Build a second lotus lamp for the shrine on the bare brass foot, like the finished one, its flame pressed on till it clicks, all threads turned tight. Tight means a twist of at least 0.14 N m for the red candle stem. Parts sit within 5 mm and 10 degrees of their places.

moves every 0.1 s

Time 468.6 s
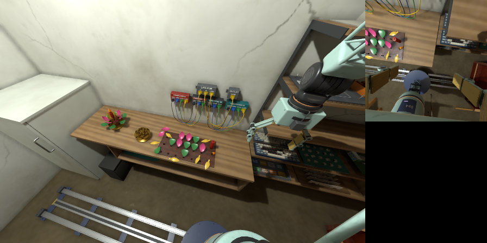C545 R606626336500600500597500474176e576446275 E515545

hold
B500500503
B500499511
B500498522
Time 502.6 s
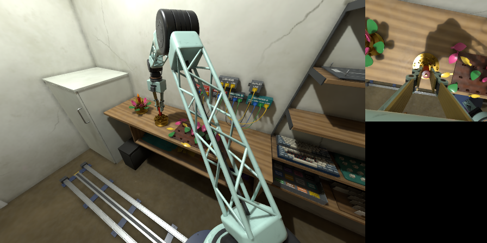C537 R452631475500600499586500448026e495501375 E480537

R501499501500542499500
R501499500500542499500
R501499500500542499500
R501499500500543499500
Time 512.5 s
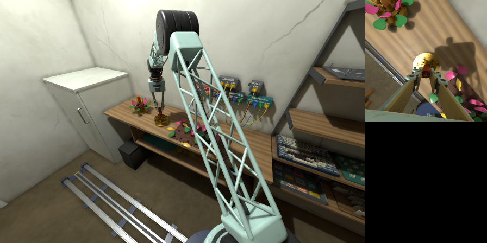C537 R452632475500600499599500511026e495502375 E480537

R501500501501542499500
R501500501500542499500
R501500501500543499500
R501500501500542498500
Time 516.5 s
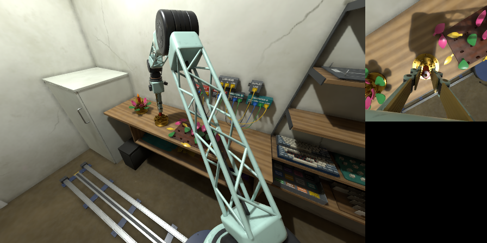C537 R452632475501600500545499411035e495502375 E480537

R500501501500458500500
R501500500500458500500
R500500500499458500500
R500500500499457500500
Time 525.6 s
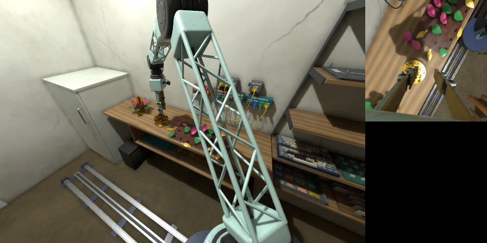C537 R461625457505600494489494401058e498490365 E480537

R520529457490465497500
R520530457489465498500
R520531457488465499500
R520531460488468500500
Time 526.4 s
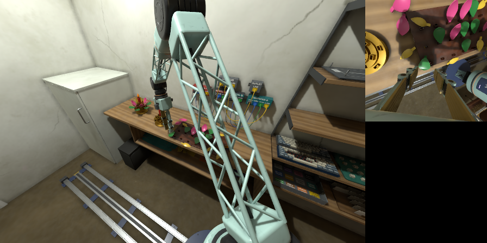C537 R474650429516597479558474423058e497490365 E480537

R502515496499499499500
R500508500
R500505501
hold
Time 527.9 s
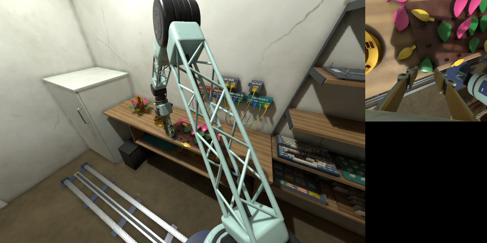C537 R474659429517596479559473424058e494496369 E480537

R500506500
R500503500
hold
hold
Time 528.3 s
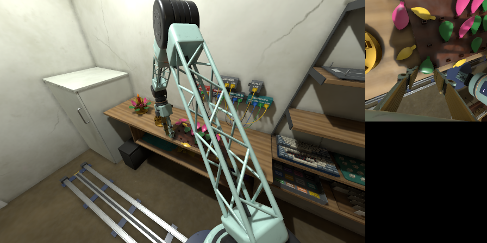C537 R474661429517596479559473424058e494497370 E480537

R500500500500500500481
hold
hold
hold
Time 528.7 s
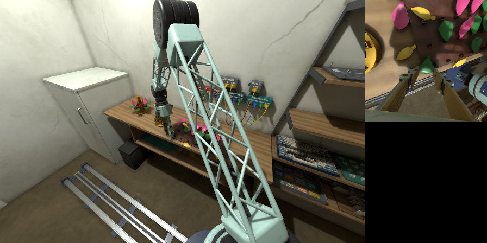C537 R474661429517596479559473424048e494497370 E480537

hold
hold
hold
hold
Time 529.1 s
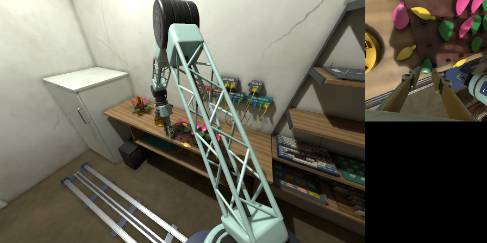C537 R474661429517596479559473424042e494497370 E480537

R500493500500500500497
R500486500
R497478503499498501500
R493477507497495502500
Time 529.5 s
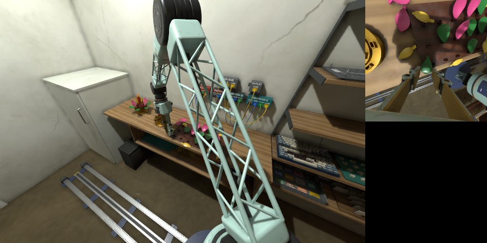C537 R473655430516596479561473425041e495494368 E480537

R488477512493489504500
R483478517489482507500
R479480522485476511500
R477481525483473515500
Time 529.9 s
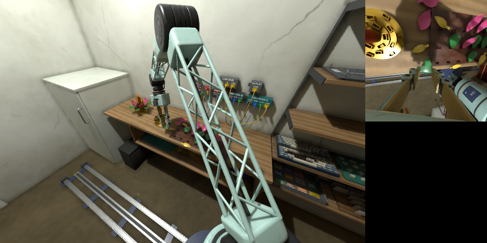C537 R467646436514594470578471445041e494499372 E480537

R477481525483471518500
R478482525485472520500
R479485523487475519500
R481489522489478518500
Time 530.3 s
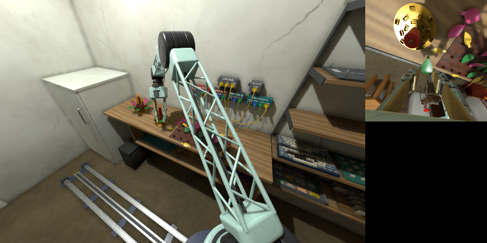C537 R457638447505588453599489489041e493514384 E480537

R483496518492484513500
R487503514495491508500
R491509508498497504500
R497512503
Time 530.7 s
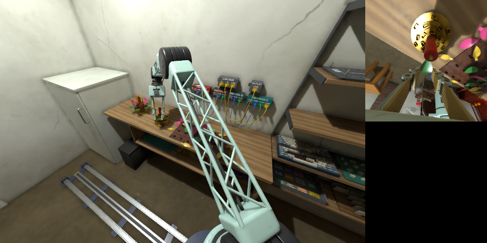C537 R452639452502586449600498501041e492527391 E480537

R500509500
R500506500500500501500
hold
R500501500
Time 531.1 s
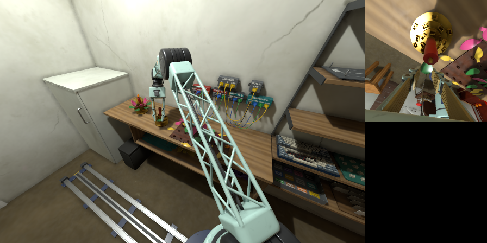C537 R452641452501586448600499501041e492528392 E480537

hold
hold
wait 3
R500501500
R500503500
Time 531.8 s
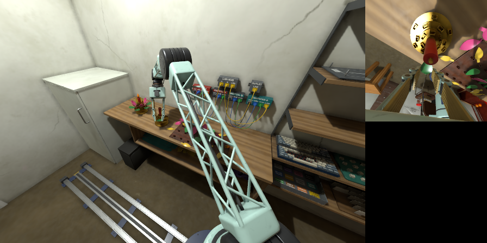C537 R452641452501586449600499501041e492528392 E480537

R500505500
R500506500
R500506500
R500506500
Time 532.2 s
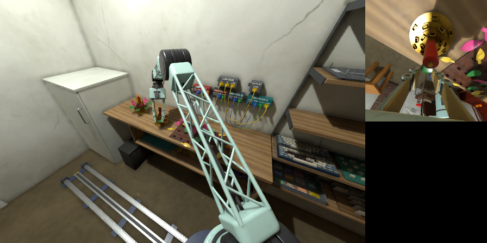C537 R452644452501586448600499501041e492529393 E480537

R500506500
R500506500
R500505500
R500503500
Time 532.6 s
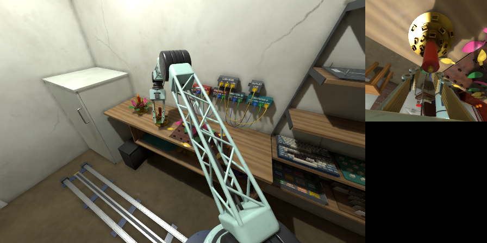C537 R452646452501586448600499501041e491530393 E480537

R500501500
hold
hold
R500500500500499500515
hold
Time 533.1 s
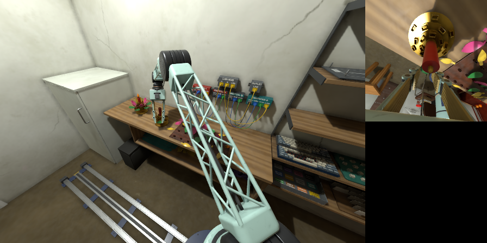C537 R452646452501586448600499502042e491530393 E480537

hold
hold
hold
hold
R500495503
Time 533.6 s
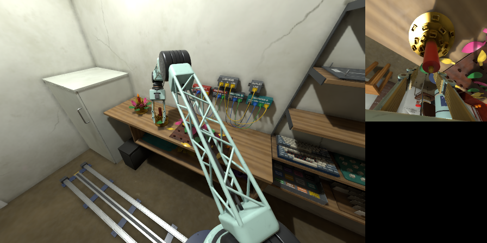C537 R452646452502586448600499502057e491530393 E480537

R501489507
R504483508500501500500
R509482506
R518484500501502500500
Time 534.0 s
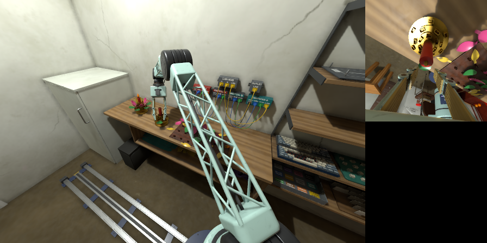C537 R455639455501586449600499501057e493530393 E480537

R528488492503503499500
R538493483505505497500
R543497478507507496505
R547500474510510496500
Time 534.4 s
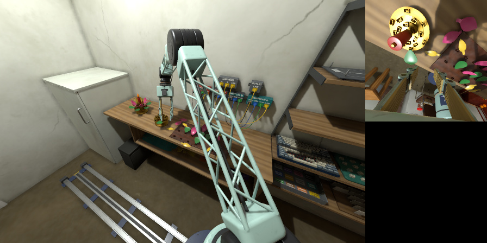C537 R470638447500589455600496492057e502513386 E480537

R550501472512511495500
R553501469513512495500
R553502468513512495500
R555502467513512496496
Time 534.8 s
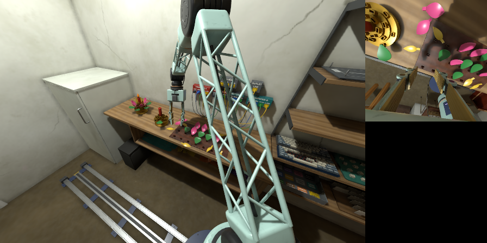C537 R492639434498596472596494474062e515489369 E480537

R555502467513512496500
R556504467512511497500
R555505467512511497500
R551508470510509497500
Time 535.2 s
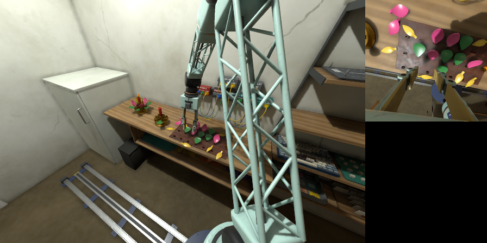C537 R515641421497599490590499457058e528472352 E480537

R544511474507507498500
R534516481504504498500
R524521486501502498500
R513520493500501498500
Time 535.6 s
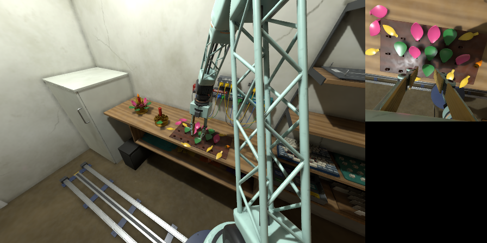C537 R528648413497600497588501452058e536467346 E480537

R506517498
R501511499
R500507500
R500503500
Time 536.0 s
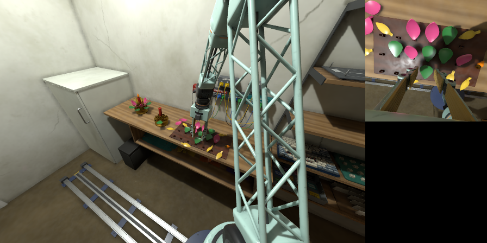C537 R529652412498600496588500452058e536470350 E480537

hold
hold
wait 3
R500502500
R500505500
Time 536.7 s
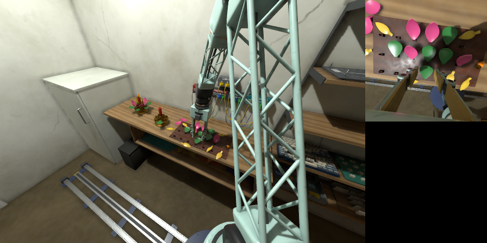C537 R528653412498600496588500452058e536470350 E480537

R501510500
R501513500
R500513500
R500509500
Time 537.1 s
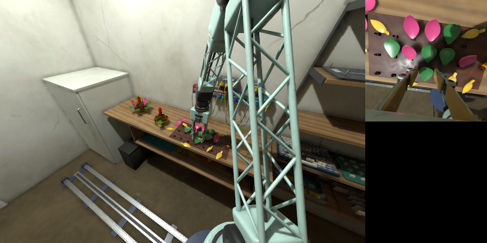C537 R529658412498600496588500452058e536472354 E480537

R500505500
R500503500
hold
hold
R500500500500500500481
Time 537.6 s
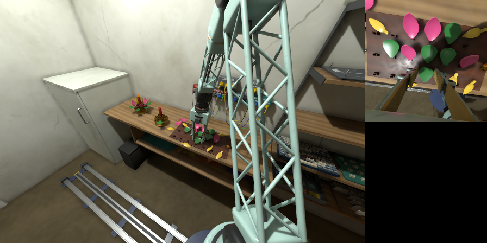C537 R529659412498600496588500452058e536473355 E480537

hold
hold
hold
hold
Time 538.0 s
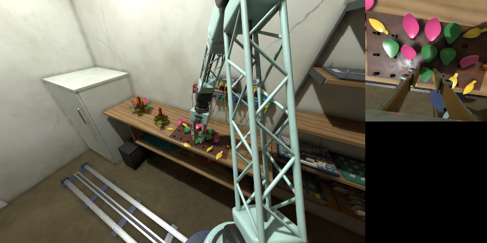C537 R529659412498600496588500452044e536473355 E480537

hold
hold
hold
R500498500
R500496500
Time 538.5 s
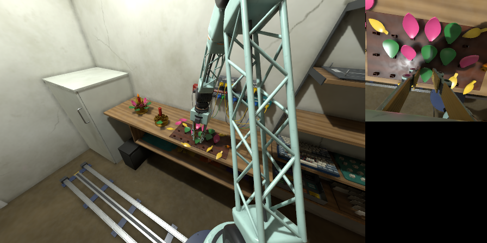C537 R529659412498600496588500452041e536473355 E480537

R500494500
R500493500
R500495500
hold
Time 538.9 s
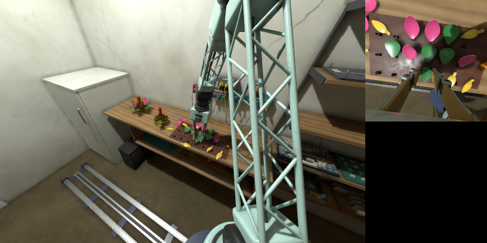C537 R529656412498600496588500452041e536472353 E480537

R500500500
hold
hold
hold
R500494500
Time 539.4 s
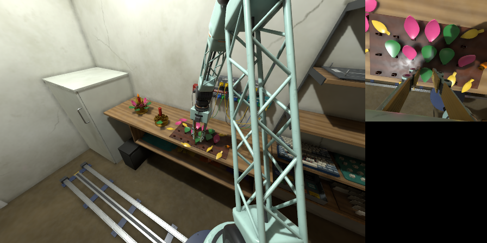C537 R529656412498600496588500452041e536472353 E480537

R499487501
R496479502500499500500
R490477505500497500500
R480477510500493501500
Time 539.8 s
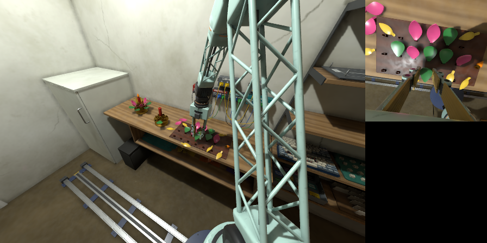C537 R527649413498600496588500453041e535468348 E480537

R470480516500487501500
R462486520500479501500
R457489522501471501500
R457493523501466502500
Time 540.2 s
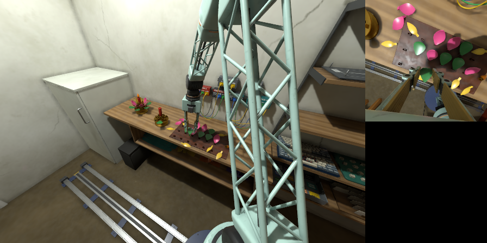C537 R513642421498600496598501479041e528469347 E480537

R457495522501463503500
R459496522501463503500
R459496521502463503500
R459496521502463503500
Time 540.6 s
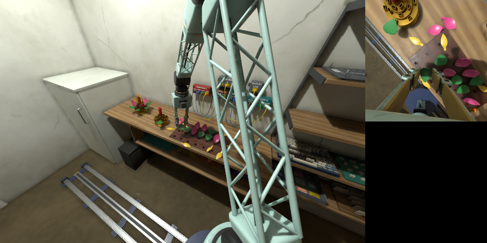C537 R496640430499600496595503532041e519473352 E480537

R460495521502463503500
R460496521502463503500
R460496521502463503500
R460496521502463503500
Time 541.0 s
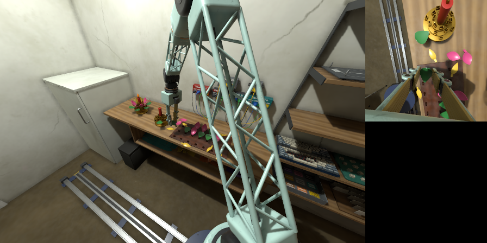C537 R479638438498600496565504576041e510478356 E480537

R460496521502463503500
R459495521502463503500
R460496520502464503500
R460496520502464502500
